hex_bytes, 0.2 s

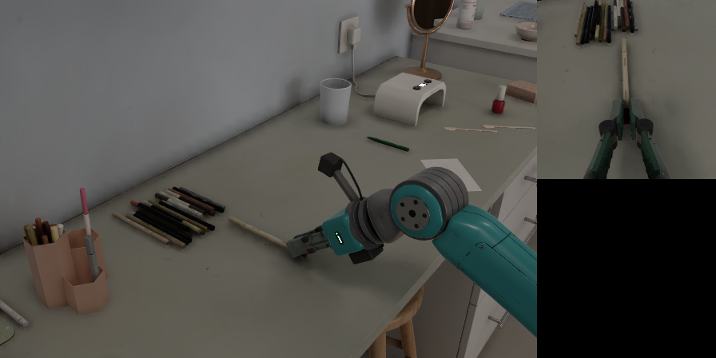R 49 506 688, -62 62 48, 64 5 76, 7. Camera 533, 0 50 87, 100 0 0

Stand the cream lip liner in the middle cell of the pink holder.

91B78B76F8617E299EFE6
